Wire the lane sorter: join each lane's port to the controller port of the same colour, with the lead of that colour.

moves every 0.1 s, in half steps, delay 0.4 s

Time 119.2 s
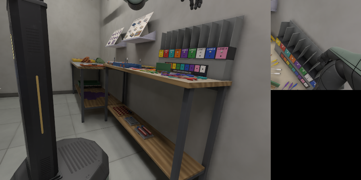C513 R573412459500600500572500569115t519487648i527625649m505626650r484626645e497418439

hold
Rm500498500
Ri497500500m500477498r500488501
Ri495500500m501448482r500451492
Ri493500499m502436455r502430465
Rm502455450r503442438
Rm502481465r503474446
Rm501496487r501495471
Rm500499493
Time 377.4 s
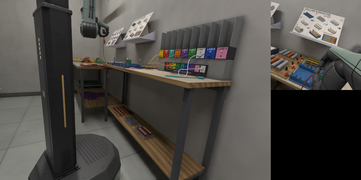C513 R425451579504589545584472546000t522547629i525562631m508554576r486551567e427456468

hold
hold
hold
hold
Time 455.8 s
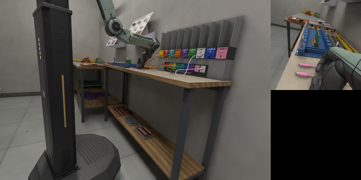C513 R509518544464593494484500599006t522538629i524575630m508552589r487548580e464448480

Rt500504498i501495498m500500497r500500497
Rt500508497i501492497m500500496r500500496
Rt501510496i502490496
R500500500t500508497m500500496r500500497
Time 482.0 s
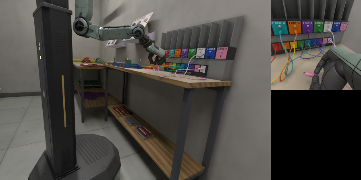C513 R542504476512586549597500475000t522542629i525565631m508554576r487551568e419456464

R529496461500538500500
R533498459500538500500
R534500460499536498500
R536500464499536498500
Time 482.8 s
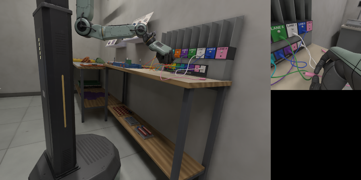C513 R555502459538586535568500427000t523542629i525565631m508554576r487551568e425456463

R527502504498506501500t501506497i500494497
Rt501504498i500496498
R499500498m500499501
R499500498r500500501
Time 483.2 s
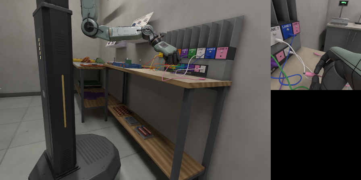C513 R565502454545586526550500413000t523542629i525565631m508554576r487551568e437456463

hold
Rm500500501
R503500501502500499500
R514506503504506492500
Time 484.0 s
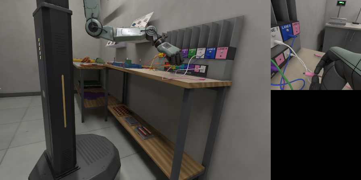C513 R569502455546585525548500412000t523542629i525565631m508553577r487551568e439456463

R545508506m500500499
R544504509t500507496i501494496r500500499
R543502514t501508496i502493496
R540500516t500509496i502491495
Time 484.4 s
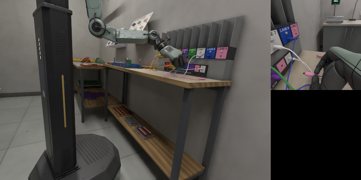C513 R578506456555580526541501409000t523542629i525565631m508553577r487551568e446455464

R534500515t500508496
R521498510t500506498i501494497m500501499
R505498504t500504498i501495497m500501500
Rm500500501r500500501
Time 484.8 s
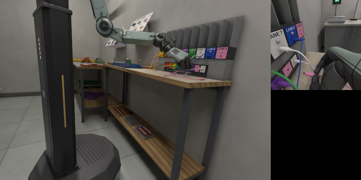C513 R588507458555579525541500409000t523542629i525565631m508553576r487551568e457452465

Rt500505498i500495497
hold
hold
R512500504503498498500
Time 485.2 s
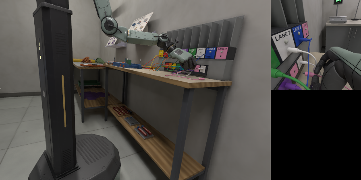C513 R592507460555580525541500409000t523542629i526565631m508554576r487551568e459451465

R521502510504496495500
R522502512
R521500513
R519498511
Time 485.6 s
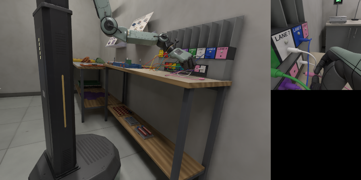C513 R592507460555579526541500409000t523542629i525565631m508554577r487551568e460451465

R517500510
R514500507
R512498507
R509498506i501494497
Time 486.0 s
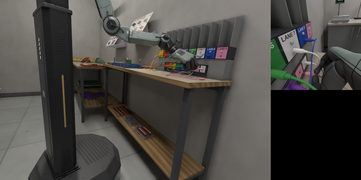C513 R597507463557578527543501410000t523542629i525565631m508554577r487551568e465450466

Rt501506497i501493497
Rt502507497i502493496m500500499r500500499
Rt502508496i502492495
Rt502509496i502491495
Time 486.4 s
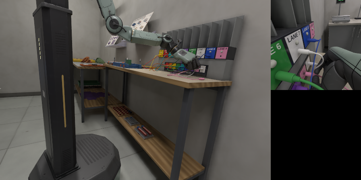C513 R599507464556578527543501410000t521542629i525565631m508554577r487551568e467449466

hold
Rt503512494i502488493m500500501
R507498507t503520489i503481488r500500501
R509496510t505526484i504476482
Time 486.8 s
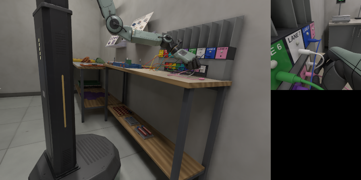C513 R599507464556578527543501410000t521542629i525565631m508554576r487551568e467449466

R517494518
R523496520t507527483i505476482m500500499r500500499
R528496524i506476483
R532494529t508525484
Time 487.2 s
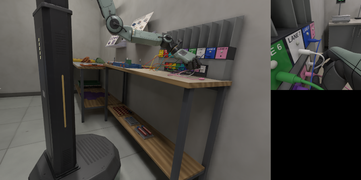C513 R600507464556578527543501410000t520542629i527565631m508554577r487551568e468448467

R528492531
R528492531501496497500
hold
hold
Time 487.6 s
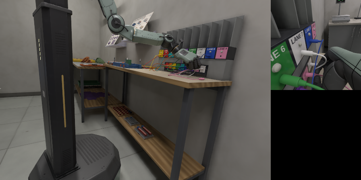C513 R601507465556578527542501409000t517545628i525564629m508554576r487551567e471447467

R525492534
R523492535
R523492535
R523492538
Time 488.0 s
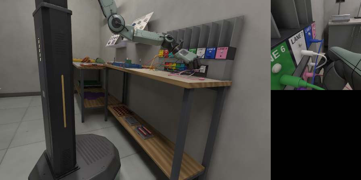C513 R601507465556578527541502409000t517545628i525564629m508554576r487551567e470447467

hold
hold
R523492535
hold
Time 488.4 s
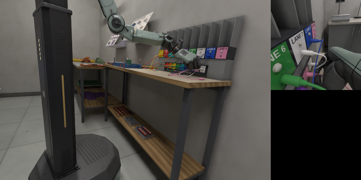C513 R601507465556578527541502409000t517546628i525566630m508554576r487551567e470447467

Rt509522485i506475484
R518492531t508516490i504482490m500500503r500499503
R514494524t506503497i501496497m500500507r500499506
R508494519t505493501i499506501m500498508r500496509
R506494513t505491501i499508501m500499510r500497508
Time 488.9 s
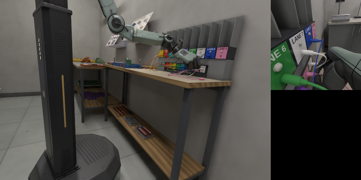C513 R601507465556578528541502409000t517546628i525566630m508554576r487551567e470447467

R504496509t506490502i499507502r500499506
R498506501t504492501m500500503
R498506497i500500501m500500502
R499506496t501495501i500499500
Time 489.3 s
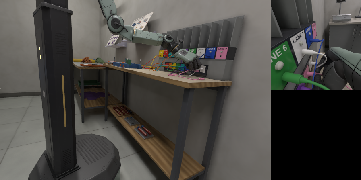C513 R602505467557577529544502410000t520543628i524572630m508552585r487548576e469448467

hold
Rt499499501
R498504501499500503500t498500501
R496506498500494514500
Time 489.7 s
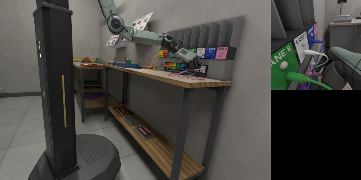C513 R601506466557577529544501410007t525536629i524574631m508552590r487548579e469448467

R493506497502488525500t497501500
R496504501502490518500t498501500
Rt498502499
Ri499502500
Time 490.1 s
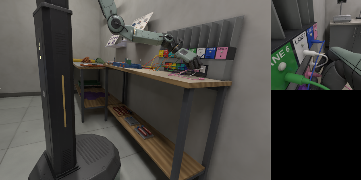C513 R601506466552580529545503411008t524536629i524573630m508552590r487548579e470447467

hold
R501502497501500502500t501501500
Rt501502500i500499501
Rt501505500i500497501
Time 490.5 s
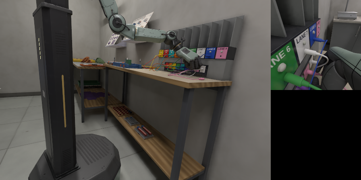C513 R600506466545583532548507413006t521538629i524573630m508552590r487548579e471447466

Ri500496501
R500502500t500504500i500495500
Rt500503500i501495500
Rt500503500i500501500
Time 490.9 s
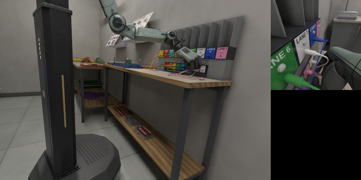C513 R600506466545584532548508413003t522540629i524572630m508552590r487548579e472447466

Rt500500499i500499499
Rt501503498i501495498m500500498r500500499
Rm500500497r500500498
hold
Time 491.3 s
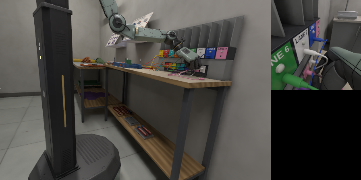C513 R600507466544584532548508413000t522544629i525568631m508552590r487548579e472447466

Rt501504498i501495498m500500498r500501498
Rt501505498i501494497m500500498r500501498
hold
R502500503t501506497i501493496m500500498r500500499
R506502506
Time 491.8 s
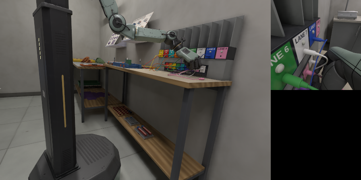C513 R600507466544583532548508413000t522544629i525567631m508552586r487549576e472447466

R512500511t501507496i501492496r500500499
R518498517
R523498520t502509496i502491496m500500499r500500499
R526498521
Rt504510496i502490495m500500499r500500499
R520502518i502488493m500500499
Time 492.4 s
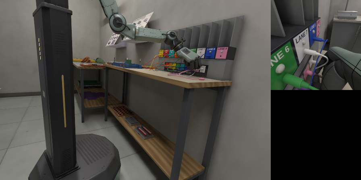C513 R601507466544584532548508413000t521543628i525567631m508552584r487549575e473446466

hold
Rt504511495i503486492m500500499r500500499
R508506512
Ri503487492
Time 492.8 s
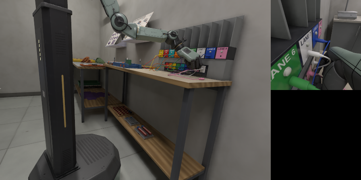C513 R603506468545583532548508412000t519544628i524569632m508552583r487549574e475445467

R507504510t503505498i501493495m500500502r500500502
R506504508t502497500i499502498m500500506r500499505
R504502507t502493501i499506499m500500507r500499506
R499502503t501492501i499506499m500499504
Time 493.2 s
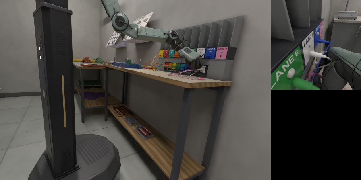C513 R603506468545584532547508412000t520545628i525569632m508552582r487549573e476445467

R497500499t500493501i499505499m500500502
R489496491t500495501i499504500
R474490479i499504501
R458486470498500501500
